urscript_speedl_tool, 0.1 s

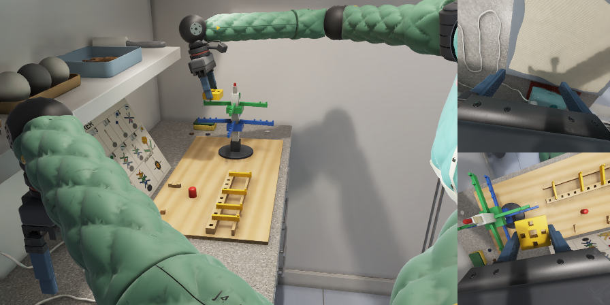R -63 368 1348, 25 97 -7, -23 -1 -97, 56. L -251 398 524, 0 100 0, -14 0 -99, 110. Base. Camera 642, -1 40 92, 100 2 0

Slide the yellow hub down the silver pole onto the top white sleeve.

speedl(in_tool([0.021, -0.221, -0.117, 0.10, -0.02, -0.13]), a=5) # right
rq_move(150) # right
speedl(in_tool([0.000, 0.000, 0.000, 0.00, 0.00, 0.00]), a=5) # left
rq_move(0) # left
set_base([0.000, 0.000, 0.00])
